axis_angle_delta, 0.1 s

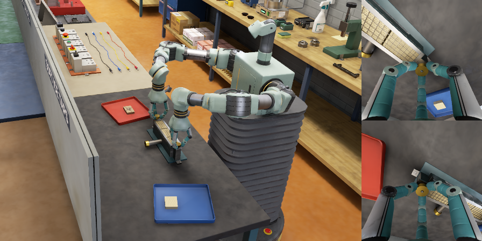R 506 -124 89, 0 0 -100, -4 100 0, 22, tips 0 -18 145, 17 10 146, -15 10 146. L 491 138 89, 0 0 -100, -97 23 0, 22, tips 0 19 146, 16 -10 146, -17 -10 146. Base. Camera 1085 1528 1109, -34 -79 -51, -93 35 7

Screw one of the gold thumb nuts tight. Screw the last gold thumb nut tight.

right position: -0.1 0.0 0.1; rotation: -0.01 0.06 1.00 1.0; gripper: 0.7; thumb: 0.0 0.3 -0.2; index: -0.4 -0.2 -0.2; middle: 0.4 -0.2 -0.2
left position: -0.1 0.0 0.2; rotation: 0.00 0.06 1.00 1.0; gripper: 0.8; thumb: 0.0 -0.2 0.0; index: -0.3 0.1 -0.1; middle: 0.3 0.2 -0.1
base: 0.0 0.0 0.0
